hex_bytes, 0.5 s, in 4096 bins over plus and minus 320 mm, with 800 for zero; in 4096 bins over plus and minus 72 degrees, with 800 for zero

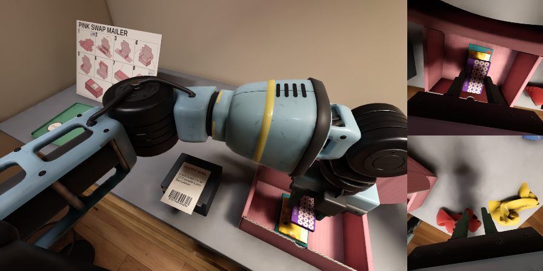R 504 298 114, 3 100 7, 91 -6 42, 28. L 212 372 151, -2 100 0, 90 1 -44, 44. Base. Head 14 46. Camera 460, 0 72 70, 100 0 0

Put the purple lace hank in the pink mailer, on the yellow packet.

800800800800800800BDE7FF80B9267FC8018039F2800800800800800
